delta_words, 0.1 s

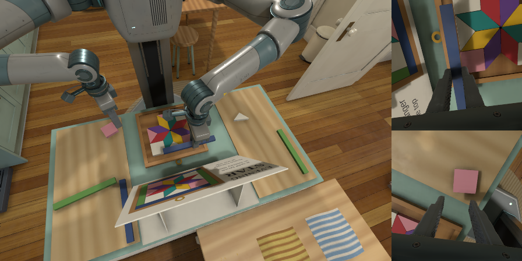R -285 626 406, 1 100 -2, -59 2 81, 49. L 29 626 317, 1 100 1, -30 -1 95, 20. Base. Camera 701, 5 86 51, 100 -5 0

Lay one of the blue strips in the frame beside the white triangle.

R left 33 down 16 near 11 tipaway 1 ccw 4 tipleft 1 L left 54 down 12 near 19 tipaway 0 close 20 B500500500
